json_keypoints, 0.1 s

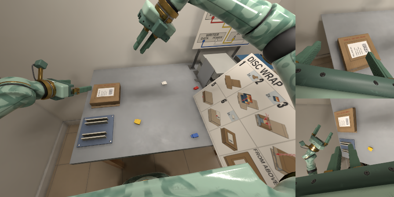R 538 -40 296, 6 60 -80, 4 -80 -60, 18. L 555 256 131, 69 -36 -62, -46 -89 0, 110. Base. Head -9 53. Camera 154 -11 507, 59 -9 -80, -15 -99 0
{"right": {"points": [531.3, -111.9, 391.6, 537.2, -24.4, 307.5, 538.8, -54.7, 284.7]}, "left": {"points": [471.9, 299.5, 206.0, 525.2, 198.6, 131.3, 585.0, 313.6, 131.1]}, "base": [0.0, 0.0, 0.000], "head": [-0.150, 0.932]}

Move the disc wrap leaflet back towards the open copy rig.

{"right": {"points": [512.5, -154.6, 422.5, 519.7, -67.2, 338.0, 521.8, -101.1, 313.5]}, "left": {"points": [471.7, 299.3, 205.9, 525.0, 198.3, 131.1, 584.9, 313.7, 131.1]}, "base": [0.0, -0.1, 0.000]}
